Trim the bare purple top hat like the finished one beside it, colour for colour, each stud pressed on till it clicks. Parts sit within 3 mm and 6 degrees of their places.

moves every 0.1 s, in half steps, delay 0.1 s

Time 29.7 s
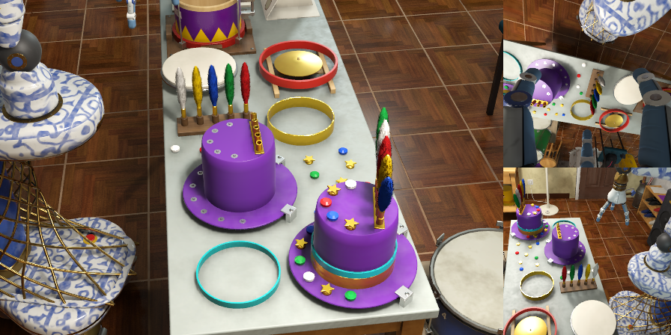C540 R433708650500600500517500598142t500418647i571541647m429541647e353658658

hold
R502512499500502500500t500506500i495497500m505497500
R504530499500506500500t500512500i490494500m510494500
R506548498500510500500t500511500i490494500m510494500
R507560497500510500500t500509499i491495499m509495499
R508566499500512500500t500506500i491495500m509495500
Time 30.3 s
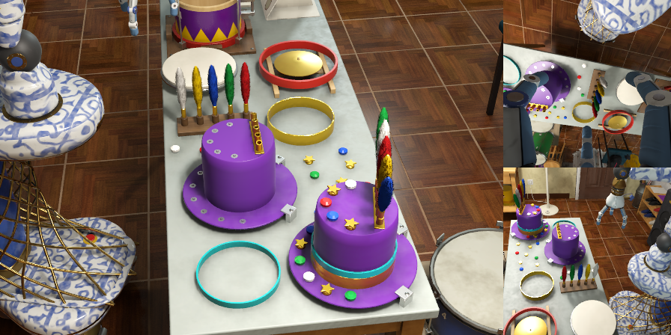C540 R434714650500600500521500598127t500429647i562536647m438536647e353658658

R508568499500512500500t500505500i490495500m510495500
R507568497499512498500t500506500i490494500m510494500
R507566497499512498500t500507500i490494500m510494500
R508566499500512500500t500508500i490494500m510494500
R508566499500512500500t500508500i490494500m510494500
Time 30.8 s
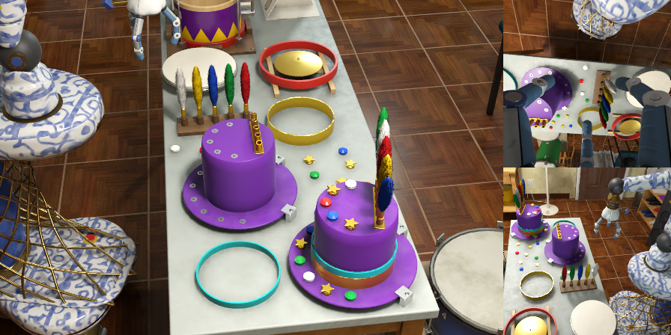C540 R436734649500600500533501594096t500439647i547527647m453527647e356658658

R507566497500512500500t500508500i490494500m510494500
R507566497499512498500t500508500i490494500m510494500
R508568499499512498500t500509500i489494500m511494500
R508568499502512499500t500510500i489494500m511494500
R507566497502512499500t500512500i489494500m511494500
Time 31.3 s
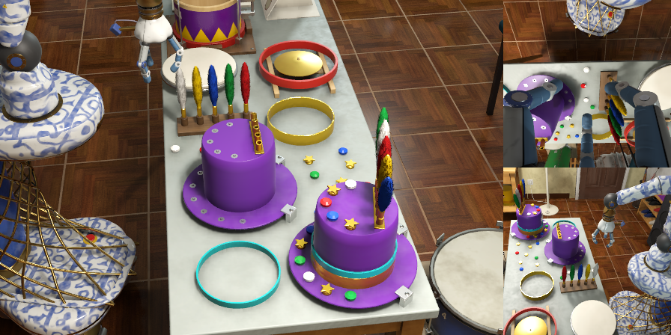C540 R438751649500600499542501591069t500451647i534519647m466519647e363659659

R507566497500512500500t500512500i495497500m505497500
R507566497499512498500t500512500i496497500m504497500
R507568497499512498500t500512500
R507566497500512500500t500512496i482490492m518490492
R508566499500514500500t500502500i499500500m501500500
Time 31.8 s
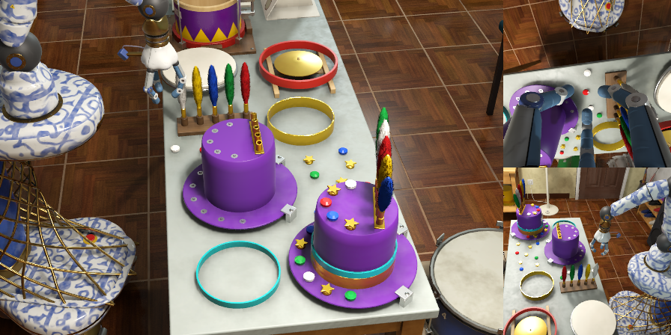C540 R440771648500600500553500585040t500471647i523513647m477513647e373662660

R508566499499512498500t500506498i493496497m507496497
R507568497499512498500t500499502i508505503m492505503
R507568497500512500500
R507566497500512500500i506503502m494503502
R506566500499510498500
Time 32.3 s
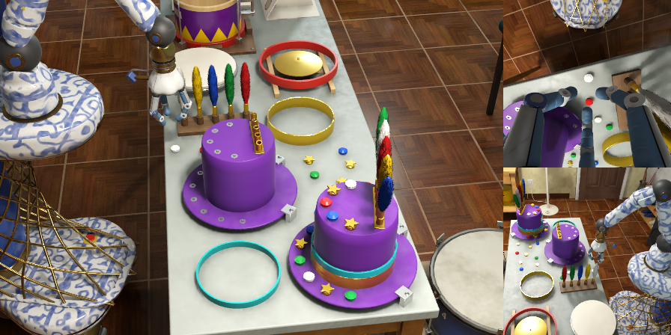C540 R442789648499600500562500578034t500474646i521513646m479513646e387667660

R506566498499510498500
R506560498500508500500
R504550499e537526503
R500532500
hold
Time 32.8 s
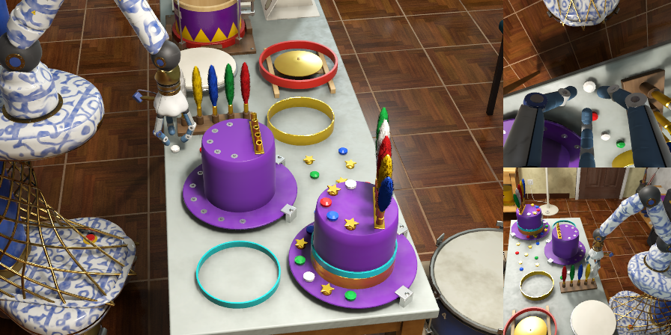C540 R444804647499600500567501574037t500474647i523513646m477513646e399674660

hold
hold
R500500500500502500500
R500502500
R499514503
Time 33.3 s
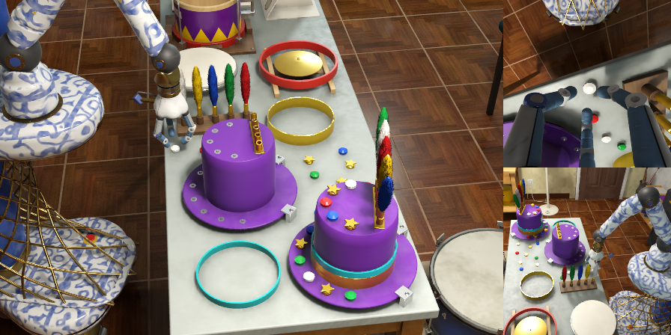C540 R444805647500600500568500574037t500474647i523513646m477513646e400675661

R500524504
R500532504
R500532504
R499528503
R498520501
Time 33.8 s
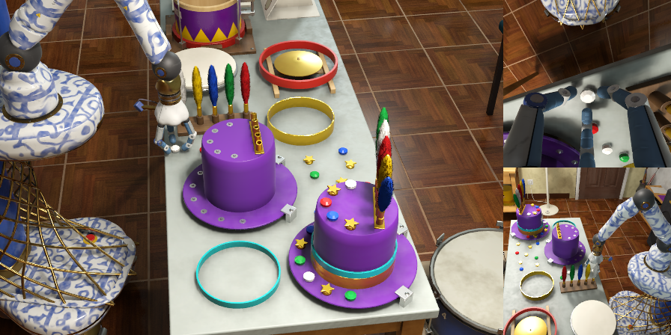C540 R444812648499600500568501574037t500474647i523513646m477513646e405679660

R498512501
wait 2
R500504500
Rt500502500i498499500m502499500
Rt500508500i493496500m507496500
Rt500505500i497498500m503498500
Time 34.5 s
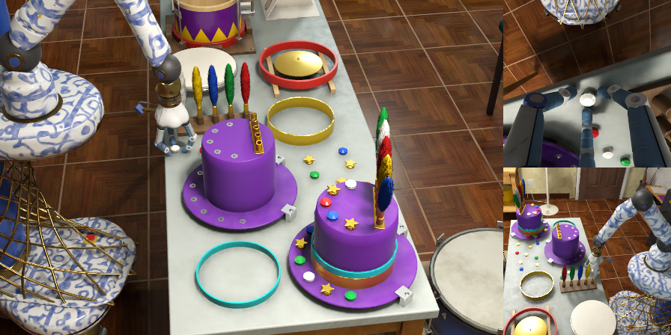C540 R444814648500600500568500574036t500474647i523513646m477513646e406680660

Rt500505498i495497498m505497498
Rt500508497i491495496m509495496
R501502502t500509496i489494495m511494495
Rt500507498
hold
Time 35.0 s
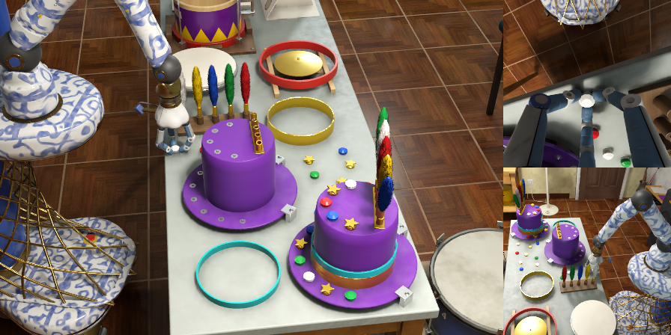C540 R444814648499600500568501574020t500482645i515509644m485509644e406680660

Ri493496497m507496497
hold
hold
R500480500
R503456497500498500500
R517434487500490500500
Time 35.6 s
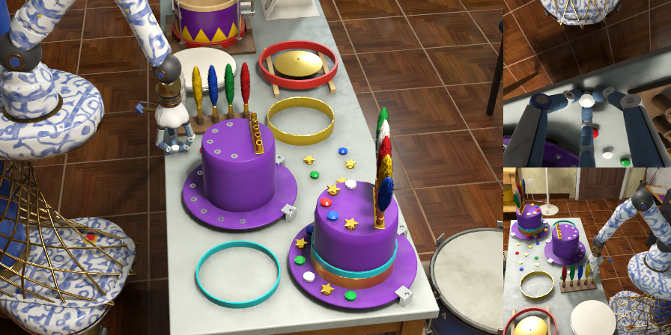C540 R444812648500600500568500574020t500482645i515509645m485509645e405679660

R533422475500482500500
R549420460502474499500
R559424452500468500500
R561422447500466500500
R557420447500468500500
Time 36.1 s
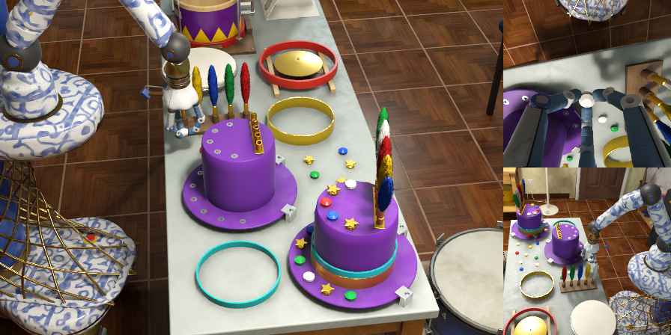C540 R451795642500600500556500583020t500482645i515509645m485509645e397673656

R552416446500472500500e500500483
R553418448500476500500
R560422450499478498500
R566426449499480498500
R570434452500480500500
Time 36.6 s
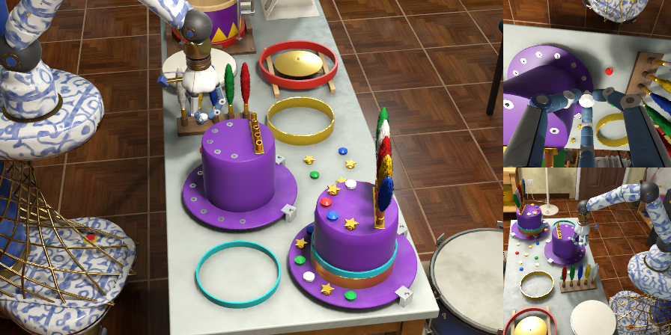C540 R468771627500600500530500595020t500482645i515509645m485509645e398674651

R569446455500482500500
R553476465500488500500
R535504478499492498500
R518512491
R506506498
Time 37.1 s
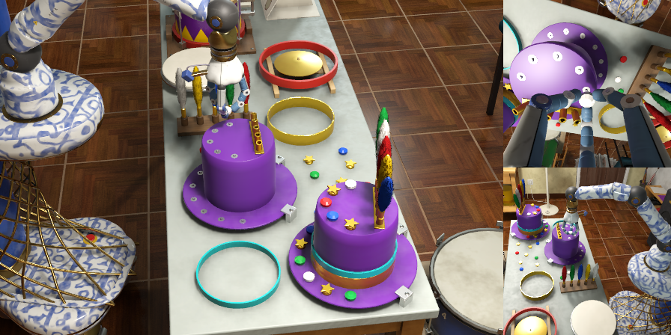C540 R483761616499600500517500599020t500482645i515509645m485509645e408683644

hold
hold
R501512502t500508497i491495496m509495496
R500522504
R500526504t500508496i490494495m510495495
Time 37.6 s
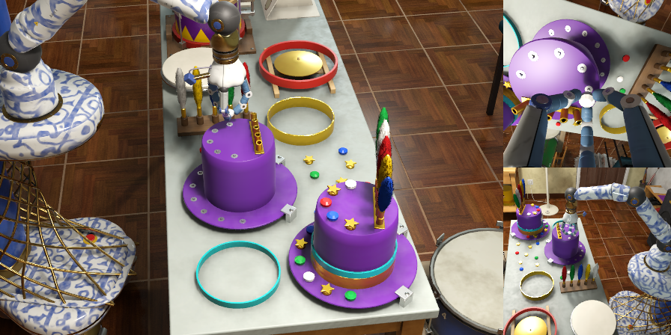C540 R483762616500600500517500599020t500482645i515509645m485509645e408684644

R500522504m510494495
R501518502
R500516500t500506498i493495497m507495497
R500510500t500502499i497498499m503499499
Rt500499500i501500500m500501500
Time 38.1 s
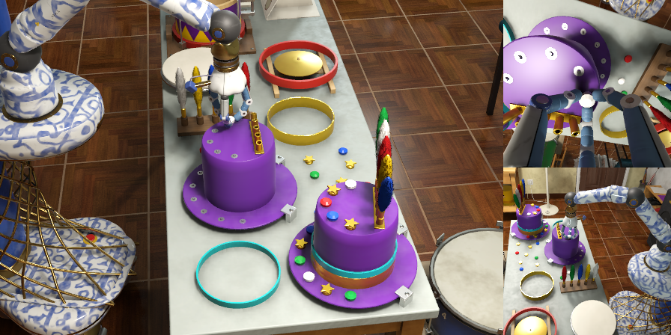C540 R483768617500600500517500599020t500482645i515509645m485509645e409685644

Rt500499500i501501500m499501500
Rt500498500i502501500m498501500
hold
Ri501501500
Rt500498500i501501500m499501500
R500498500t500500501i500500501m500500501
R500486500t500502501i498499501m501499501
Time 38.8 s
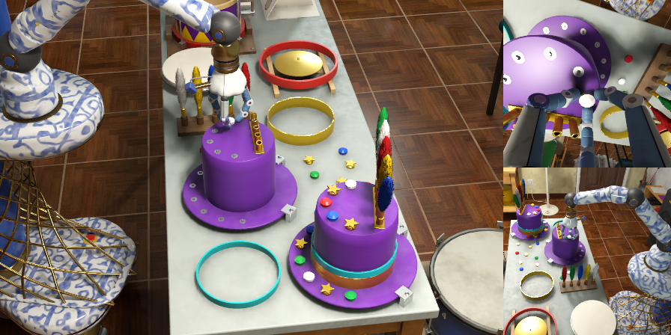C540 R483769617500600500517500599026t500479645i518511645m482511645e409685644

R500474500t500505501i496497501m504497501
R498474501i495497501m505496501
R499482503t500503499i496497499m504497499
Rt500502500i499499500m501499500
Rt500503500i498499500m502499500
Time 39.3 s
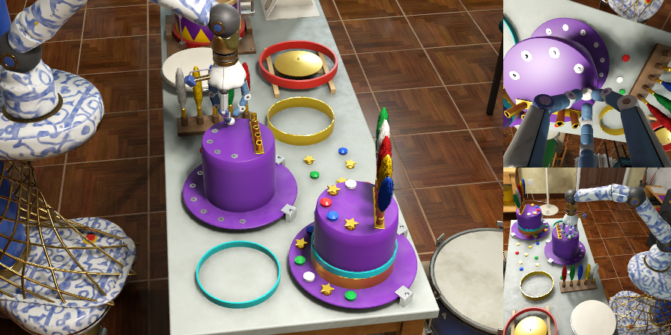C540 R483764617500600500517500599016t500484646i513508646m487507646e408684644

Rt500503499i495497498m505497498
Rt500501500i499499500m501500500
Rt500504500i496498500m504498500
Rt500503501m502499501
Rt500504501i497498501m503498501
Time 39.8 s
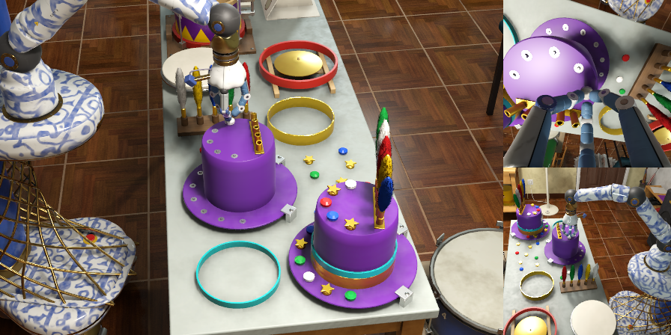C540 R483764617500600500517500599009t500487646i511506646m489506646e408684645

Rt500504500i496498500m504498500
Rt500505500i496498500m504498500
Rt500505500i495497500m505497500
Rt500503499i496498498m504498498
R500504500t500505498i494496497m506496497
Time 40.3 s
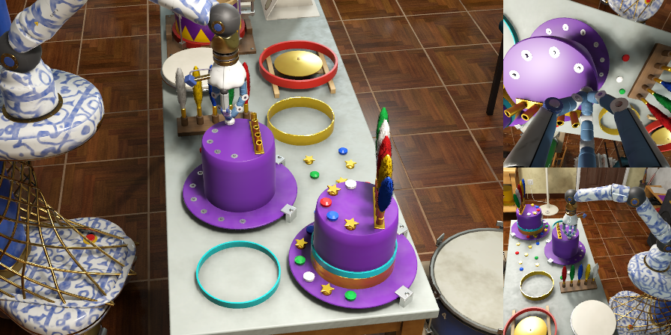C540 R483764617500600500517500599000t500492648i507504648m493504648e408684645

R500514500t500506497i493496496m507496496
R500520500
R500526500t500507497i491495496m509495496
R500530500t500508496i490495495m510494495
hold
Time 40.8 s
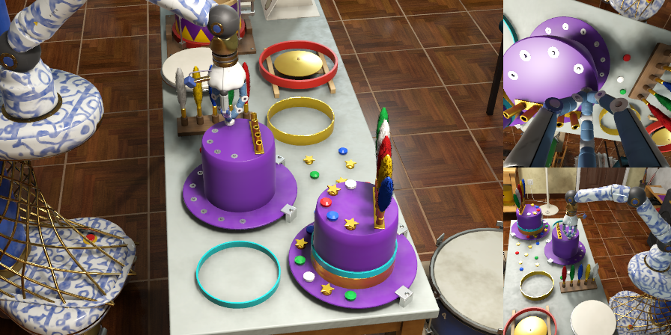C540 R483765617501600499517500599000t500492647i507504647m493504648e409684644

hold
R500510500
R500492500
R497470508503504501500
R488458519502510499500t500507497i491495495m509495495
R475490541502520499500t500501498i497498497m503498497
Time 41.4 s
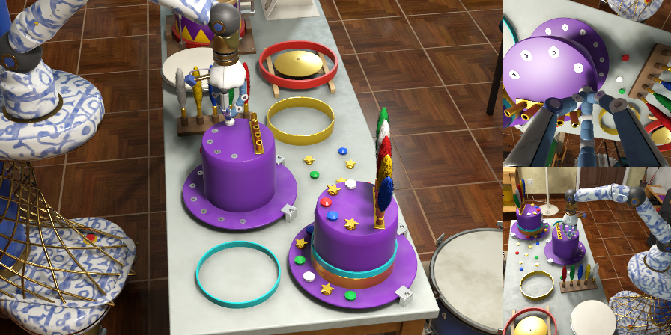C540 R483762618500600500518500598000t500493647i506504647m494504648e408683645

R469536559502530499500t500489500i508505499m492505499
R472566562502536499500t500482499i516509499m484509499e490484540
R480576555502538499500t500483500i516509500m484509500
R492580546502538499500t500489500
R498582539502538499500
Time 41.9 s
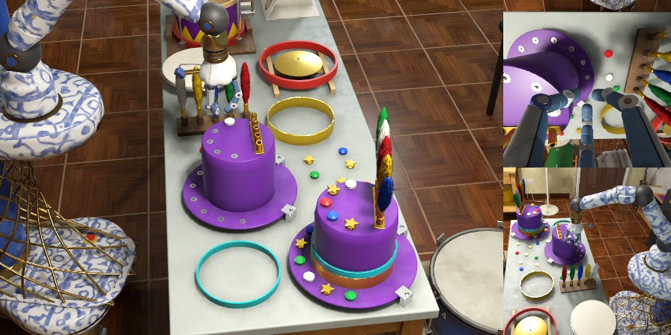C540 R477771632502600501543498590026t500478646i517510646m482510646e404678653

R503586535502538499500
R508584533502536499500
R513576534502536499500
R515566539504536499500
R521548545504536499500
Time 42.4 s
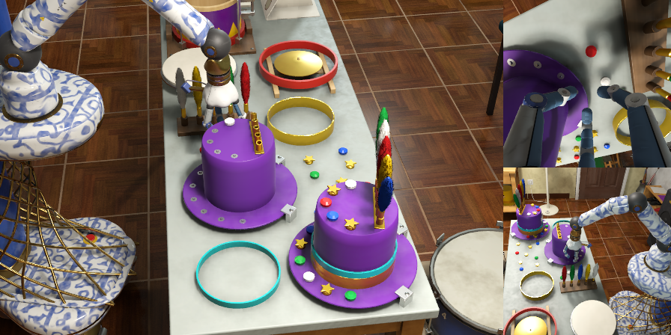C540 R478791640503600502569497573037t500473647i523513647m477513647e411685658

R525532548504534499500
R520528535502522499500
R509532518500510500500
R505522507500504500500
hold
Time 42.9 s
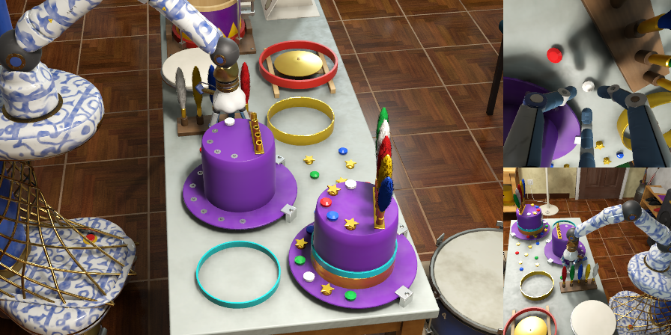C540 R483804651503600503586496551037t500473647i523513647m477513647e417692663

R500500500
hold
R500502500
R500512500
R499524503
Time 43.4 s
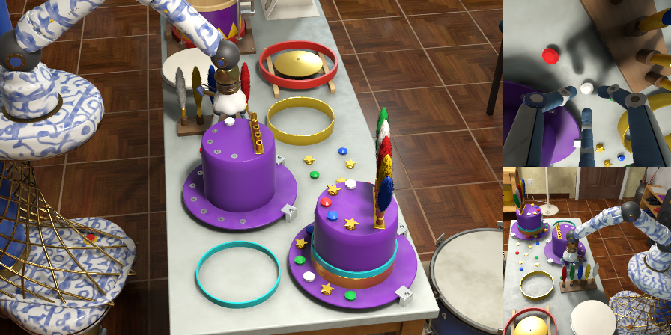C540 R483805651504600503586495550037t500473647i523513647m477513647e418693663

R499530503
R501530502
R500528500500502500500
R500522500
R500514500
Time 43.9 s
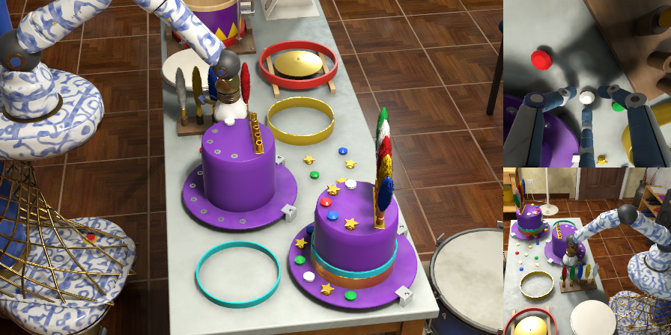C540 R483813652504600503587495550037t500473647i523513647m477513647e421697663

hold
Rt500505500i495497500m505497500
Rt500511501i490495500m510495500
Rt500502500i496498499m504498499
Rt500506498i492496496m509495496
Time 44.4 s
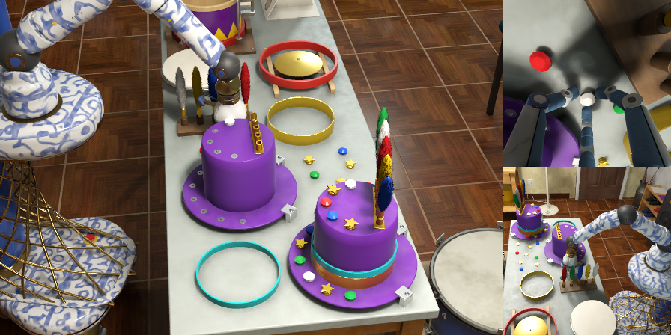C540 R483813651503600503587496550029t500477646i520511647m480511647e421698663

Rt500509496i488493494m512493494
hold
hold
hold
hold
R498482501
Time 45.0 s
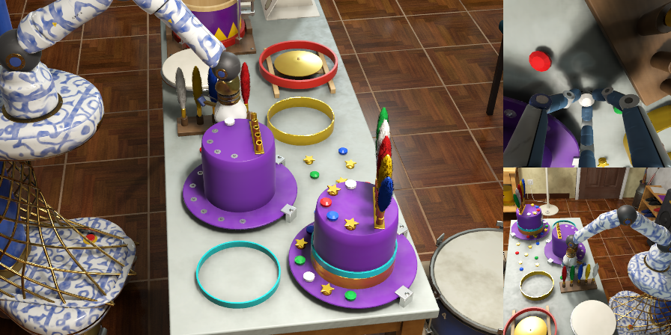C540 R483813651503600503587496550020t500481646i515508646m485509646e421698663

R494462496
R473450478501498497500
R448452460503498497500
R429470443503496497500e456446468
R420488434503496497500e459454460
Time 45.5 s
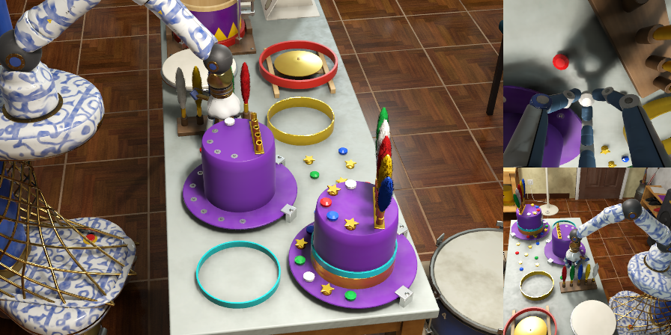C540 R480806649505600503586494550020t500481646i515508646m485509646e415689660

R417498427504496499500e462462450
R421498421504496499500e462470444
R430498415503496497500e465480441
R440498409503498497500e469486439
R454496402504498499500e479496438
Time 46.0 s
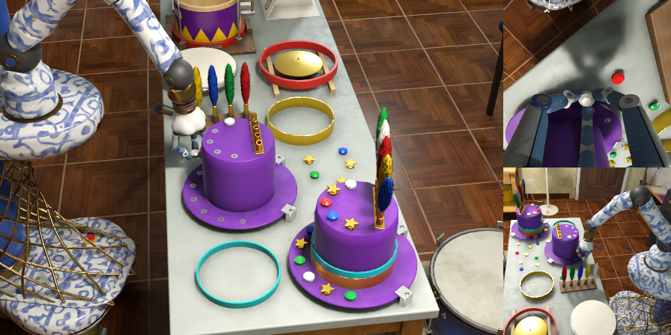C540 R459803630508599507584489553020t500481646i515508646m485509646e404679647

R471496394504496499500e486506439
R489492391
R507488393501498497500
R523482397501498497500
R537480400501498497500
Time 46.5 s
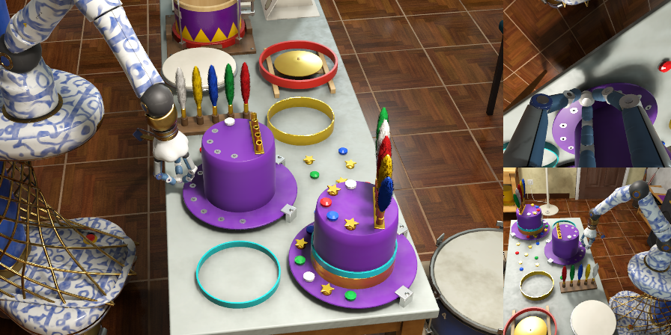C540 R451801600511599511582485555020t500481646i515508646m485509646e401682631

R552482410501498497500i489496495
R557488425501498497500
R547506455
R532520484
R518516497
